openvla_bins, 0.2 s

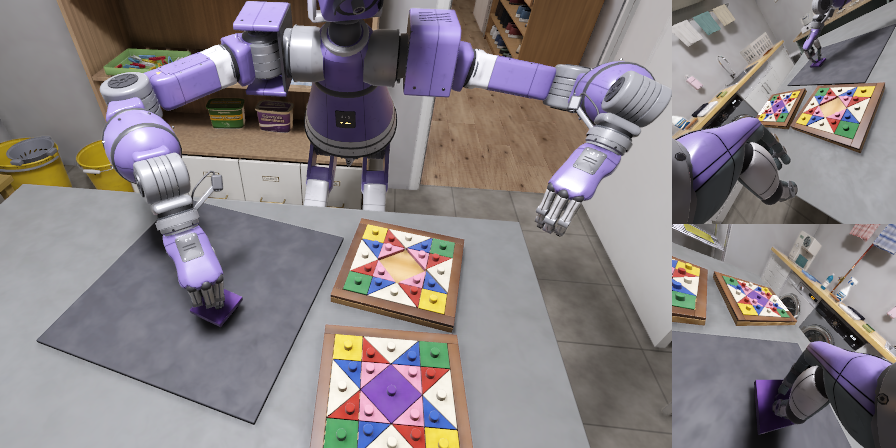R -209 129 725, 0 74 67, 48 59 -65, 2, tips 15 34 124, 16 58 126, 6 44 68, -10 41 61. L 381 -11 740, -1 74 67, 73 -45 51, 25, tips 15 -27 124, 21 -67 125, 4 -67 125, -12 -67 122. Base. Camera 638, 1 -74 -67

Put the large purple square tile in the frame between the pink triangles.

151 118 128 128 137 136 0 128 128 128 128 128 128 128 128 128 128 128 128 128 128 128 128 128 128 65 128 128 128 128 128 128 128 128 128 128 128 128 128 128 128
